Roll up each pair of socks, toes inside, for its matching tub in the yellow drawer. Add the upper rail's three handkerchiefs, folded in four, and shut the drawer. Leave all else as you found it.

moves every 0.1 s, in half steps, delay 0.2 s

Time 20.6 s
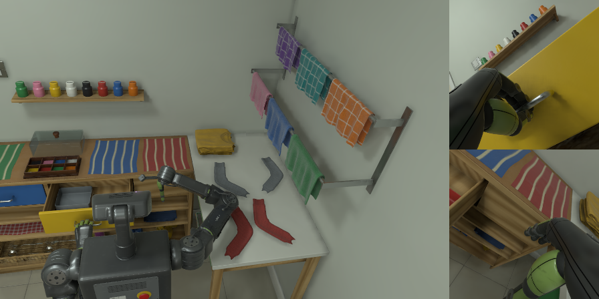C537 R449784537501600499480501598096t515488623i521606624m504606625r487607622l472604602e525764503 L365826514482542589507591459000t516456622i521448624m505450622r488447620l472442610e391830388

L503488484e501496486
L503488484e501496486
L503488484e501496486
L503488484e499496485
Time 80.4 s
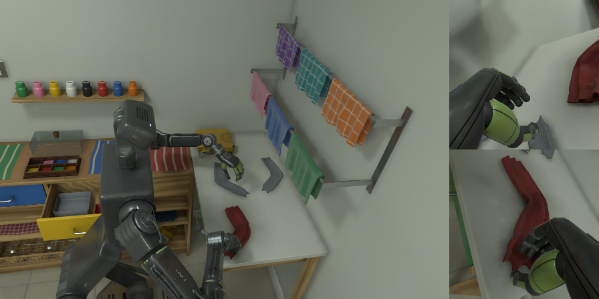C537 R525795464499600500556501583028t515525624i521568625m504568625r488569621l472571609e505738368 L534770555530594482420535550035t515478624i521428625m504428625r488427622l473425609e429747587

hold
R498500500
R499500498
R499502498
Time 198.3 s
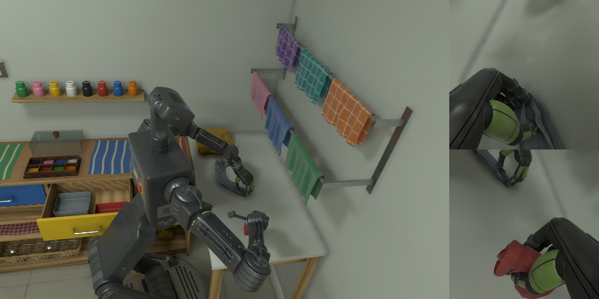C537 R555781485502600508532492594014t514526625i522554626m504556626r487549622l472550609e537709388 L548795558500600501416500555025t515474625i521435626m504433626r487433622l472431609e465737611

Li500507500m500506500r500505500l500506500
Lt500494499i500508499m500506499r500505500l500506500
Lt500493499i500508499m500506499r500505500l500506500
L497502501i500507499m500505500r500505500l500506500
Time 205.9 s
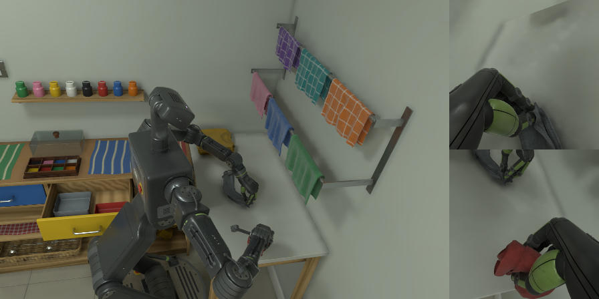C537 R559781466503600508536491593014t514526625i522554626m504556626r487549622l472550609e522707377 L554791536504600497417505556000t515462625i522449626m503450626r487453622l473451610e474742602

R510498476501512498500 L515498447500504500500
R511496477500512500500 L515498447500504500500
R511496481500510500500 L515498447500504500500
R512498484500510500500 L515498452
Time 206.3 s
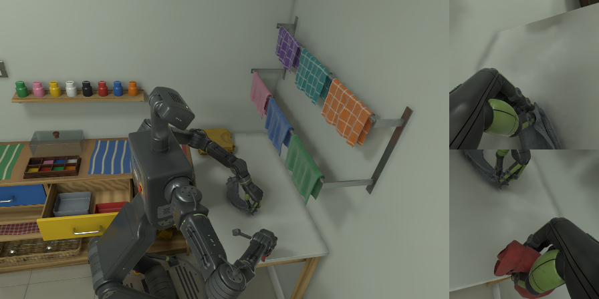C537 R562781460504600508543491590014t514526625i522554626m504556626r487549622l472550609e517706374 L558791524503600497419504558000t515462625i522449626m503450626r487453622l473451610e483744595

R511498487500512500500 L511498459500504500500
R507498490500510500500 L507496468
R504496495498506499500e494504499 L505496476
Re496506500
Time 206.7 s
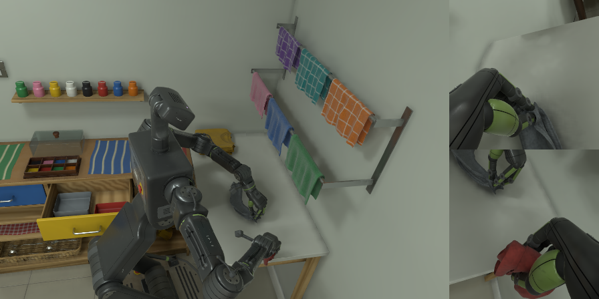C537 R565781457504600508550491586014t514526625i522554626m504556626r487549622l472550609e515705373 L562791514503600497420504560000t515462625i522449626m503450626r487453622l473451610e489745587

L499498497
R497498501
hold
hold
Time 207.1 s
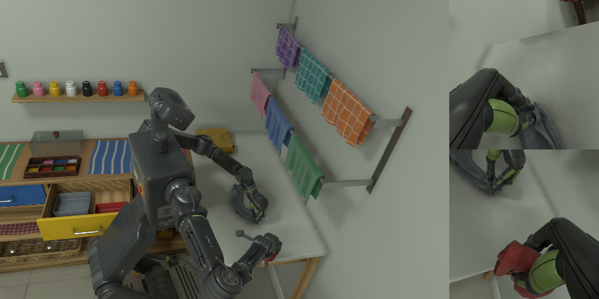C537 R566781456505600508552491585014t514526625i522554626m504556626r487549622l472550609e515706373 L562791512503600497420504560000t515462625i522449626m503450626r487453622l473451610e491745585

hold
hold
L496498503
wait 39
L496494503498504495500
L493488505494506490500
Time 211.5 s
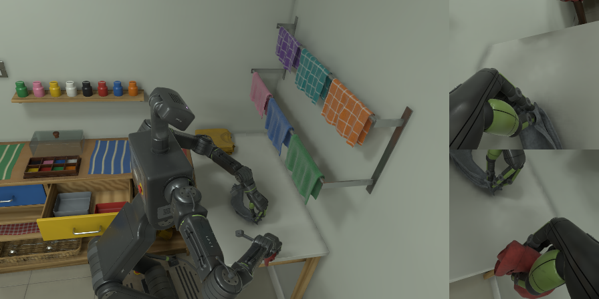C537 R566781456504600508552491585014t514526625i522554626m504556626r487549622l472550609e515706373 L562791512503600497420504560000t515462625i522449626m503450626r487453622l473451610e491745585

L491484509487506485500
L488484512485508481500
L487486514484510479500e465506532
L487488514483508480500
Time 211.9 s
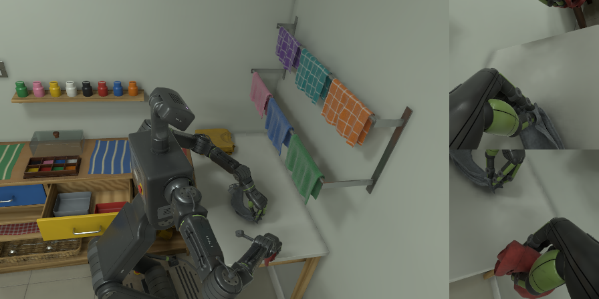C537 R566781456504600508552491585014t514526625i522554626m504556626r487549622l472550609e515706373 L562789513509599492423512562000t515462625i522448626m503450626r487453622l473451610e487746588

L484494514483508480500
L481498515483508480500
L481500520480506481500
L479500521480506481500
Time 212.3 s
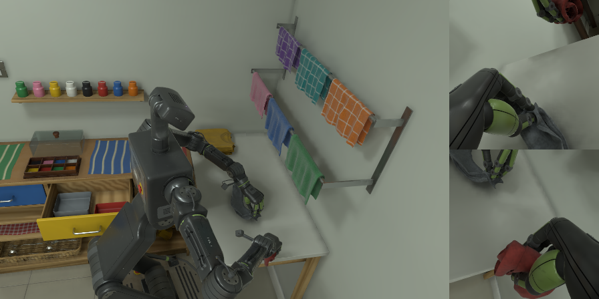C537 R566781456504600508552491585014t514526625i522554626m504556626r487549622l472550609e515706373 L560787515523595479430531565000t515462625i522448626m503450626r487453622l473451610e479748595

L478502523480508481500
L476502522482508482500i497516493
L481502520484504483500
L485506522488500488500t503477491
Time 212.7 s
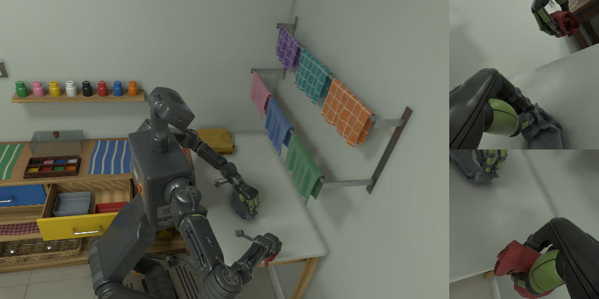C537 R565781456504600508552491585014t514526625i522554626m504556626r487549622l472550609e515706373 L556787518534587464440550563000t515462625i522448626m503450626r487453622l473451610e471747602

L488508525489500490500
L481510520489502490500
L480512517489504490500
L480514513492502494500
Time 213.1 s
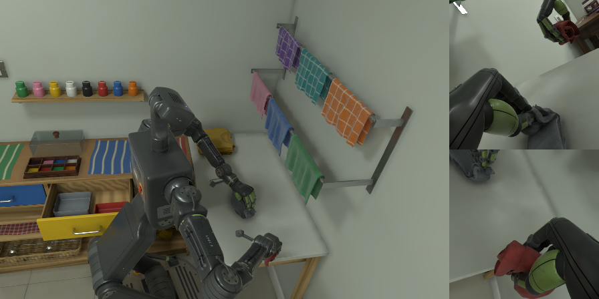C537 R566781456504600508552491585014t514526625i522554626m504556626r487549622l472550609e515706373 L553789523542579455446561558000t514461624i517447626m503450626r487453622l473451610e475732608

L487508509494502495500
L493504505
hold
hold
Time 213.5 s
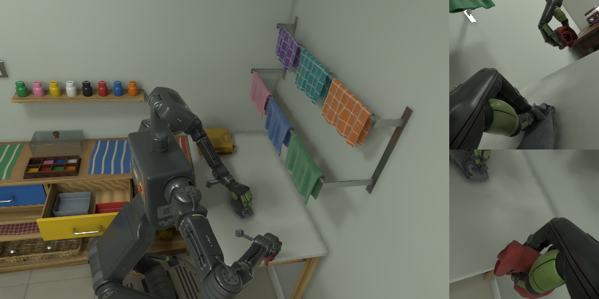C537 R565781456505600508552491585014t514526625i522554626m504556626r487549622l472550609e515706373 L550791526546573450451568554000t514461624i517447626m503450626r487453622l473451610e475731608

hold
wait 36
L496498503
L491500509
L487502514
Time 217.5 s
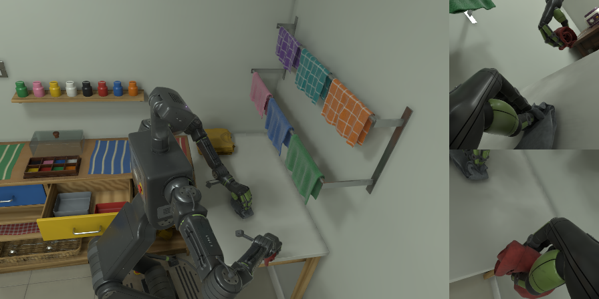C537 R566781456504600508552491585014t514526625i522554626m504556626r487549622l472550609e515706373 L550791525546573450451568554000t514461624i517447626m503450626r487453622l473451610e475731608

L488500510
hold
hold
hold
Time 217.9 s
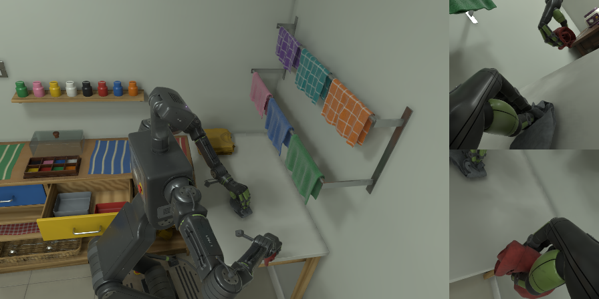C537 R566781456505600508552491585014t514526625i522554626m504556626r487549622l472550609e515706373 L548792527546573449451568554000t514461624i517447626m503450626r487453622l473451610e473730609

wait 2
L497498501500498500500t503482493i503515495m502505497r500499500l499499500
L497498501502498501500t502492497i503507497m501499498r500494500l498493501
Lt501501500i502498499m501495499r500490500l499488501
L497496501501500503500t499505500i500492499m500491500l500490499
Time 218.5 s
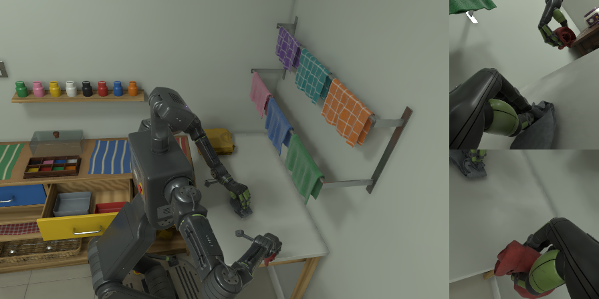C537 R566781456504600508552491585014t514526625i522554626m504556626r487549622l472550609e515706373 L548792527546573450451568554000t514461624i518447626m503449626r487452622l473451610e473730610

L497496501503500504500m500492500r500493500l500493500
Lt500507500i500492499m500492500r500493500l501495499
L497498501502500501500i500495500r500494500l501495500
L496498503504500502500t500504500m500496500r500495500l501496499
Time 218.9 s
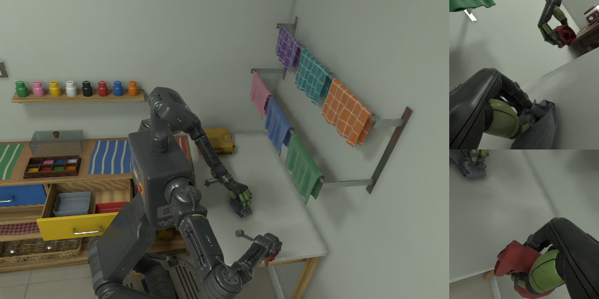C537 R566781456504600508552491585014t514526625i522554626m504556626r487549622l472550609e515706373 L548792527545575451449566555009t515465624i521441625m504441625r487442622l472439610e473730610

L496496505504500502500t500503500i500498501r500496500l500496500
L491496509507500508500
L484498514514498513500i500499500e489480513
L481496520519498516500e481482515
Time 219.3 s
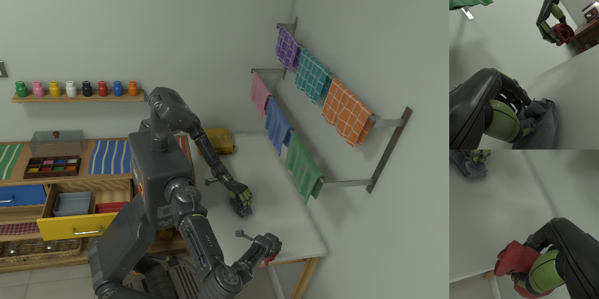C537 R566781456504600508552491585014t514526625i522554626m504556626r487549622l472550609e515706373 L548792528544577453448564556020t515470624i521436625m504435625r487435622l473433609e472729610

L480496519520500519500t500501500i500499500m500499500r500499500e471500515
L487490509519502520500e459536507
L492484503520500519500t500503500i500497500m500497500r500498500l500498500e468546498
L499474502520500519500i500498500r500498500e494520495
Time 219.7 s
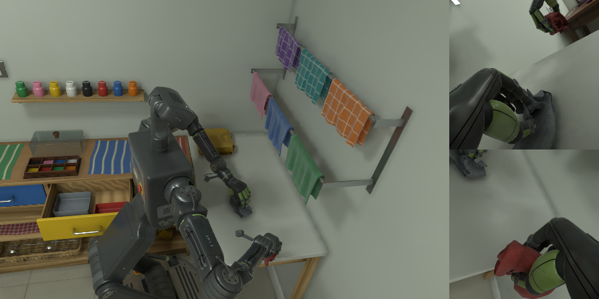C537 R566781456504600508552491585014t514526625i522554626m504556626r487549622l472550609e515706373 L544792532534587464441550563022t515471624i521435626m504435625r487434622l473432609e468727613

L503462499520500519500t500503500i500497500m500497500r500497500l500497500e521490494
L505462494522502519500
L508468493522502519500t500502500i500498500m500498500r500498500l500497500
L514470485522504519500
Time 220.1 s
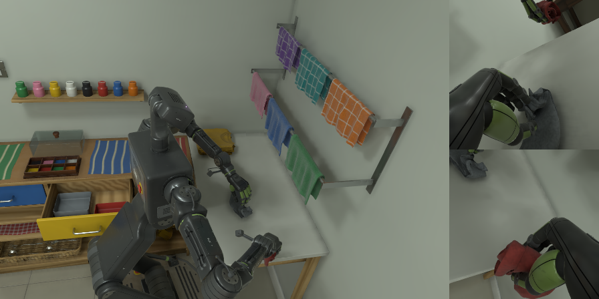C537 R566781456505600508552491585014t514526625i522554626m504556626r487549622l472550609e515706373 L543787533521595477435531570028t515474624i521432626m504432625r487431622l473430609e466732613

L520474477521506517500t500502500i500499500r500499500
L522480473519506516500
L521484475515506514500
L518488482511504510500
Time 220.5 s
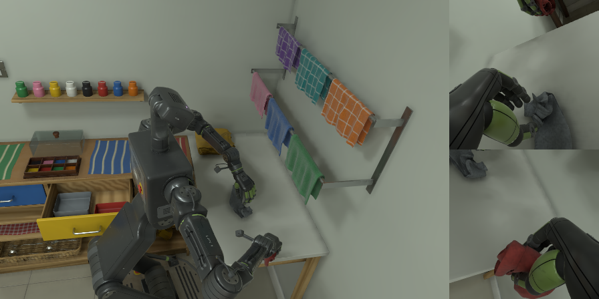C537 R566781456504600507552491585014t514526625i522554626m504556626r487549622l472550609e515706373 L546781530507599493435510575031t515476624i521430626m504430625r487429622l473427609e479725608

L513492486508504506500
hold
L499496497
L497498501
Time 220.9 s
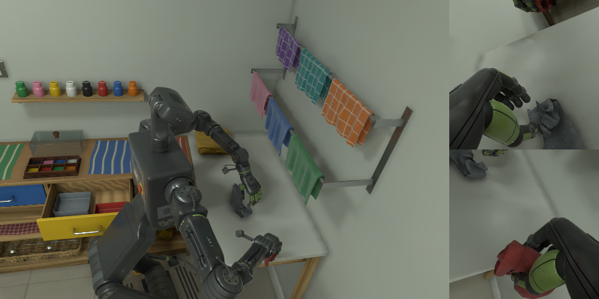C537 R566781456504600508552491585014t514526625i522554626m504556626r487549622l472550609e515706373 L550779526498600502437497578032t515477624i521430626m504430625r487429622l473427609e488721602

L497498501500500500500
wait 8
L498498499
L502498492502500501500
L507500481504502502500
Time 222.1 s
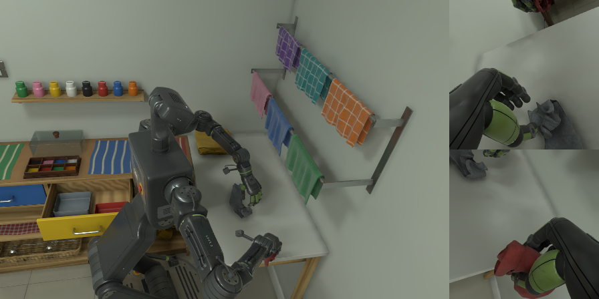C537 R566781456504600508552491585014t514526625i522554626m504556626r487549622l472550609e515706373 L551779525498600503437496578032t515477624i521430626m504430625r487429622l473427609e489720601

L512502470505504503500
L516506463506506505500
L515512460506506505500
L512520466507506504500
